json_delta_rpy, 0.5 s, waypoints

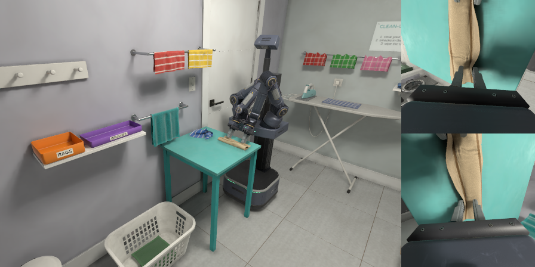R 377 -41 38, 53 -2 -85, 85 -2 53, 22. L 370 92 32, 53 -1 -85, -85 2 -53, 22. Base. Camera 1764 925 796, -67 -62 -40, -68 73 1

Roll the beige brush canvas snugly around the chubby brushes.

{"right": {"position": {"x": -7.7, "y": -0.7, "z": 20.5}, "rotation": {"roll": -0.2, "pitch": 3.5, "yaw": 0.0}, "grip": 0.33}, "left": {"position": {"x": -6.1, "y": 0.5, "z": 21.5}, "rotation": {"roll": 0.3, "pitch": 3.0, "yaw": 0.0}, "grip": 0.34}}
